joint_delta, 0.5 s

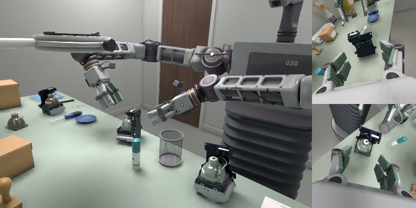R joints 34 94 -31 90 127 -98 -111, 437 -528 148, -10 56 -82, 93 35 12, 74. L joints 92 -3 -100 106 -146 45 64, 378 -357 115, 34 -78 -53, -93 -34 -11, 90. Torso joints 318. Camera 982 39 397, -79 -52 -31, -56 83 3

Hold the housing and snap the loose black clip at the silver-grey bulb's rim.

R500500503499501497501500 L517514509523518508499500 T497
